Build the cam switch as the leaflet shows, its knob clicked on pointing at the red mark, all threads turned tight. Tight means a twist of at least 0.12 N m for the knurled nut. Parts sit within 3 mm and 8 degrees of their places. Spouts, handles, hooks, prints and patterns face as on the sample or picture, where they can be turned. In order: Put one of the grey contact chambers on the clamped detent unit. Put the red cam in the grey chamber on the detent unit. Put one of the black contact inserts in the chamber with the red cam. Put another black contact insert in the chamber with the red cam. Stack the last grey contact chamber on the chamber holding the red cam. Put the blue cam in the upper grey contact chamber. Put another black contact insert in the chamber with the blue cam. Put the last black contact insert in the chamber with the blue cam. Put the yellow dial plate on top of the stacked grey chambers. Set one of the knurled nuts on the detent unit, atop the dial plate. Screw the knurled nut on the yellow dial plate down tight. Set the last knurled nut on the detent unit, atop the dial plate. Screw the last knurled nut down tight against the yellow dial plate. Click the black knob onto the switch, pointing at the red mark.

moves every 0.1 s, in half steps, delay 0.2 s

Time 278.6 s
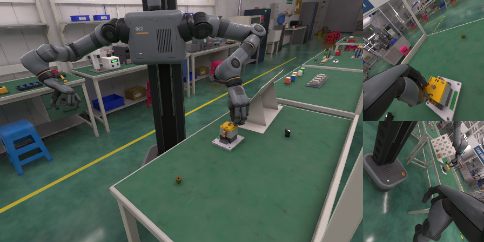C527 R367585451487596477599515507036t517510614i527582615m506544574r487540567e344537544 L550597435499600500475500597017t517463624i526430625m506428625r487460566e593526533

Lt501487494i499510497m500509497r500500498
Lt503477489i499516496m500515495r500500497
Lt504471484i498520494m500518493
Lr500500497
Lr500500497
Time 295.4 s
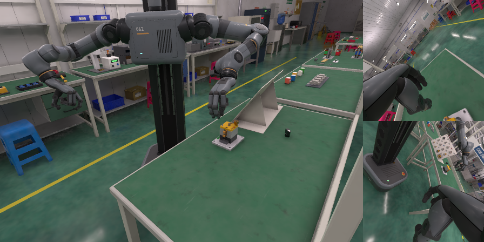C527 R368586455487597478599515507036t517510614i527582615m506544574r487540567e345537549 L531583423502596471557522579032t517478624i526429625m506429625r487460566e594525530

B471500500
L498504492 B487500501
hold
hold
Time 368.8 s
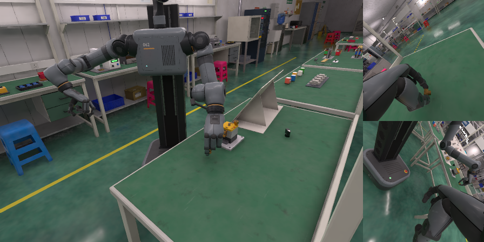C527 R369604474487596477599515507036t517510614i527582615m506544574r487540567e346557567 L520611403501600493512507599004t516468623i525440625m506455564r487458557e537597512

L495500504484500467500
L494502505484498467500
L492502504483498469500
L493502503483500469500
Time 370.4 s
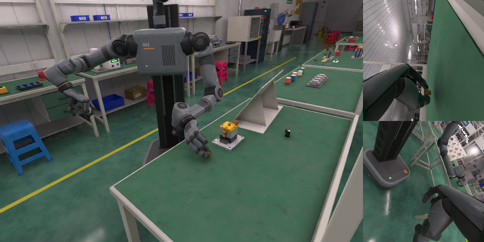C527 R369604474487596477599515507036t517510614i527582615m506544574r487540567e346557567 L518615404570558458527534590004t516468623i525440625m506455564r486457556e540600521

L502502501m500500502r500501502
L502506501
L500510500
L500510500
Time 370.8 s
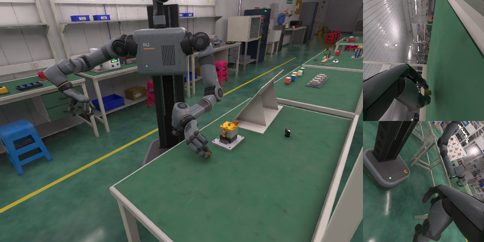C527 R369604474487596477599515507036t517510614i527582615m506544574r487540567e346557567 L518615404570558458527534590005t517469623i525439625m506455565r487458557e540600521

L499510502
L499510502
hold
L500498500t502494499i499507498r500500501
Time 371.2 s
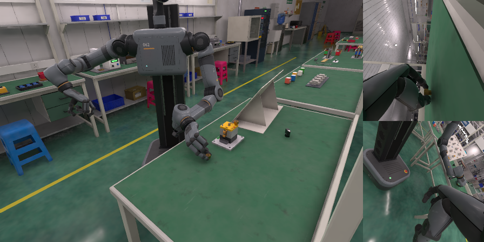C527 R369604474487596477599515507036t517510614i527582615m506544574r487540567e346557567 L518617404570558458527534590005t517469623i525439625m506455566r487458558e540600521

hold
Lr500500499
Lr500500499
hold
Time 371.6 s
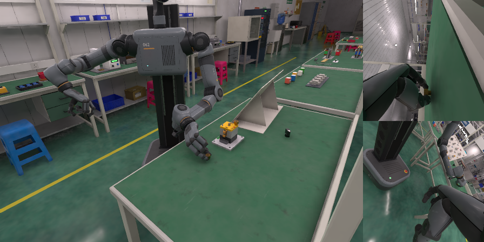C527 R369604474487596477599515507036t517510614i527582615m506544574r487540567e346557567 L518617404570558458527534590005t517469623i525439625m506455566r487458559e540600521

hold
Lt501497499i500503499
Lt500501500i500501500
Li500499500
Lt500502500i500498500
Lt500502500i500498500
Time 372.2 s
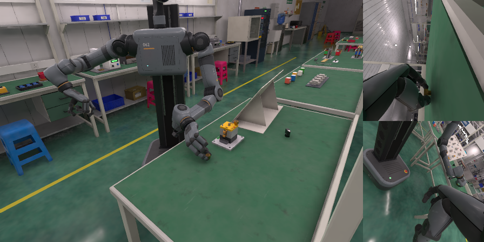C527 R369604474487596477599515507036t517510614i527582615m506544574r487540567e346557567 L518617404570558458527534590007t516470624i525439626m506455566r487458558e540600521

Lt500503500i500497500
Lt501508500i501493500m500501503r500501503
Lt501509500m500500505r500501505
Lt501509500m500501507r500501505
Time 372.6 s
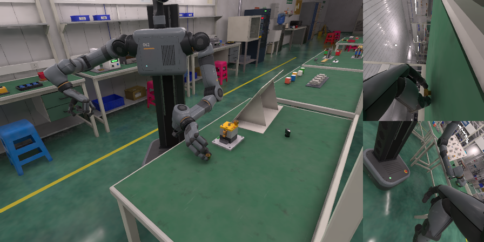C527 R369604474487596477599515507036t517510614i527582615m506544574r487540567e346557567 L518617404570558458527534590009t516472623i525436625m506455566r487458558e540600521

Lt501507500r500501505
Lm500500504r500501504
Lt502505501
Lt502504501
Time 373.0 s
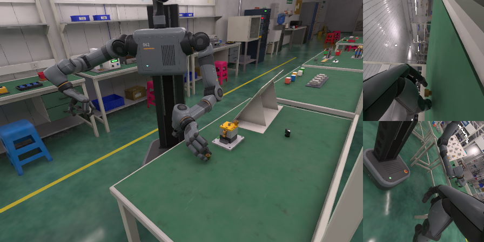C527 R369604474487596477599515507036t517510614i527582615m506544574r487540567e346557567 L518617404570558458527534590018t516478623i526430625m506456573r487460564e540600521

Lm500500501r500500501
hold
Lt503503501
hold
L499498502
L495488504
L491478506
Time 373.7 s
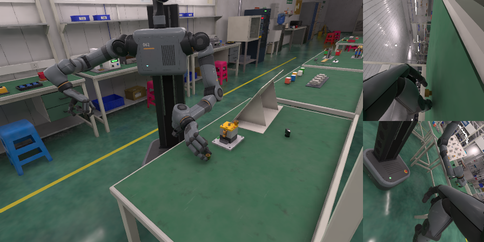C527 R369604474487596477599515507036t517510614i527582615m506544574r487540567e346557567 L518616404570558458527534590019t516479623i526430625m506456575r487460567e540600521

L490472508t499498500
L487472508t498496500
L488474507
L492478504
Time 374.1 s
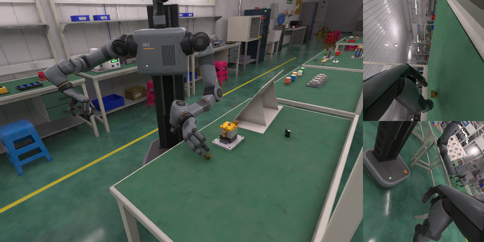C527 R369604474487596477599515507036t517510614i527582615m506544574r487540567e346557567 L516612405570558458527534590021t518481624i526430625m506456575r487460567e539600521

L496490502
hold
hold
hold
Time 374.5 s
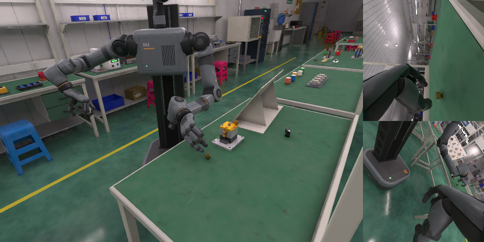C527 R369604474487596477599515507036t517510614i527582615m506544574r487540567e346557567 L515608406570558458527534590018t517478624i526430625m506456575r487460567e538600521

Li500498500m500500501
Lt500508501i501490502m500499512
Lt500521501i502477501m500485534
Lt500530499i503469499m500463546
Lt500528497m500442537
Li502485497m500455517
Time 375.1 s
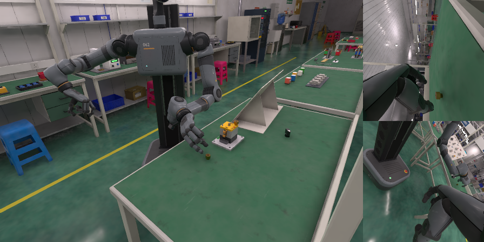C527 R369604474487596477599515507036t517510614i527582615m506544574r487540567e346557567 L515608406570558458527534590041t517490625i527414627m506451598r487460567e538600521

Lm500472502
Lm500488499
hold
Lm500496500
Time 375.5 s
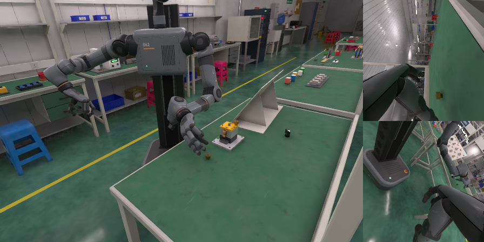C527 R369604474487596477599515507036t517510614i527582615m506544574r487540567e346557567 L515608406570558458527534590096t517512622i529394623m506398625r487460567e538600521

hold
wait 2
L501492498503494507500t500491502i499507502m500503500
L504486498507490512500t500486502i499513502m500509500
L505490496511488520500t500484501i499515501m500512500
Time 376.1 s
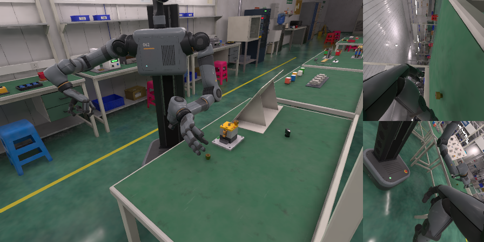C527 R369604474487596477599515507036t517510614i527582615m506544574r487540567e346557567 L515608406570558458527534590096t517513622i529394623m506393625r487460567e538600521

L508496496514482526500t500488500i499510500m500512500e482494476
L508498496514480529500t500490500i499508499m500512500e491490467
L509498494513480531500t500489500i499510500m500512500e487492472
L508500496511480529500t500485500i499510500m500512500e492490473
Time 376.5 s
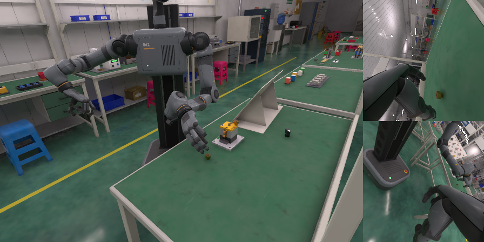C527 R369604474487596477599515507036t517510614i527582615m506544574r487540567e346557567 L516607406564571469513530595073t517496624i528410625m506404625r487460567e534600517

L508500496511480529500t500488500i499511500m500512500e499488473
L511500495509480530500t500490500i499512500m500512500e508486474
L511500495507480532500t500497500i499507500m500512500e505490479
L509498497507480532500t500498499i500502499m500502499r500500499
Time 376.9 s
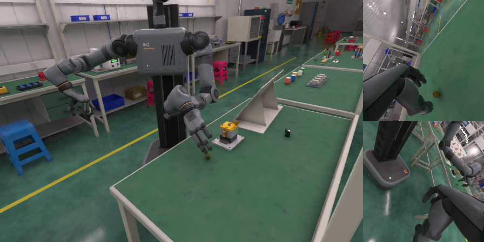C527 R369604474487596477599515507036t517510614i527582615m506544574r487540567e346557567 L517607405552584483495522597049t517484624i527419625m506417625r487460567e532598511

L509500497505480532500t500500499i500503500m500502500r500499500e496494488
L509500497503480531500i500502500m500501500r500499500e508492488
L512500496503480531500t500496500i500504500m500505500r500500499e500496493
L511502498501482530500t500500501i500502500m500502500r500501500e492500497
